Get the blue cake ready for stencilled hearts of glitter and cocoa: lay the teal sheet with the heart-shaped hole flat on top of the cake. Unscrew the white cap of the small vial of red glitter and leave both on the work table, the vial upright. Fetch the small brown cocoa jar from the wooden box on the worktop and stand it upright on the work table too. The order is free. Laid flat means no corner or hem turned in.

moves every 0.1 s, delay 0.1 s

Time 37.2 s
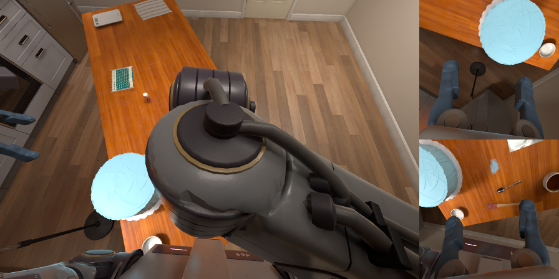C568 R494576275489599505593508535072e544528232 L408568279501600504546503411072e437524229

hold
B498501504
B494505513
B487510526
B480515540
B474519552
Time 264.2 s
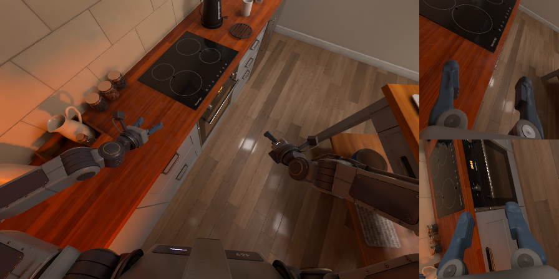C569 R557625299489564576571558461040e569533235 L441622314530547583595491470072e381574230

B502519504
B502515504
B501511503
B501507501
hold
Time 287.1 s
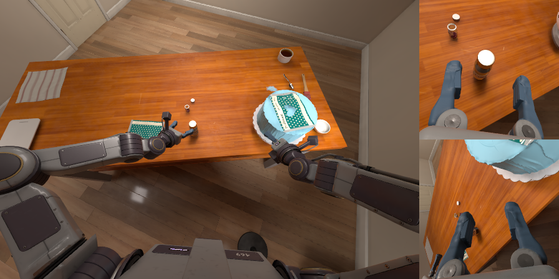C568 R558624302489564576571558461040e570532237 L471636318537560570588500453066e403569259

hold
hold
hold
hold
hold
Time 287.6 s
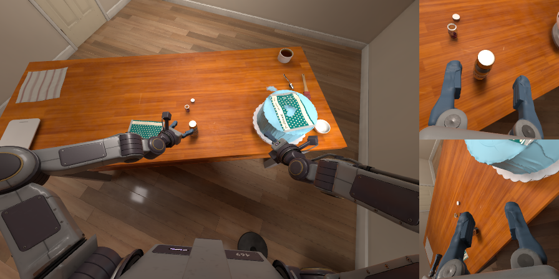C568 R558624302489564576571558461040e570532237 L471636318537560570588500453066e403569259

done
